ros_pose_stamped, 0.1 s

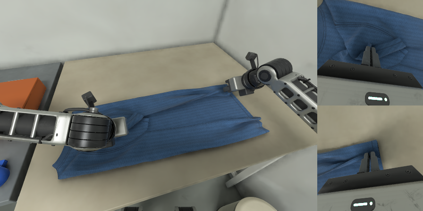R 567 -297 463, 57 13 -81, 22 -97 0, 6. L 365 152 465, 54 13 -83, 23 -97 0, 3. Base. Head 0 48. Camera 119 0 857, 67 0 -74, 0 -100 0
right_pose: {position: {x: 0.5674, y: -0.2973, z: 0.4626}, orientation: {x: -0.946, y: -0.108, z: -0.305, w: 0.033}}
right_gripper: {position: 0.0061}
left_pose: {position: {x: 0.3653, y: 0.1515, z: 0.4654}, orientation: {x: -0.950, y: -0.109, z: -0.289, w: 0.033}}
left_gripper: {position: 0.0032}
base: {forward: 0.0000, left: 0.0000, turn_left: 0.000}
head: {pan: 0.000, tilt: 0.839}

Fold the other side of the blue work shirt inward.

right_pose: {position: {x: 0.5684, y: -0.2974, z: 0.4635}, orientation: {x: -0.946, y: -0.108, z: -0.305, w: 0.032}}
right_gripper: {position: 0.0074}
left_pose: {position: {x: 0.3673, y: 0.1520, z: 0.4679}, orientation: {x: -0.950, y: -0.109, z: -0.289, w: 0.033}}
left_gripper: {position: 0.0005}
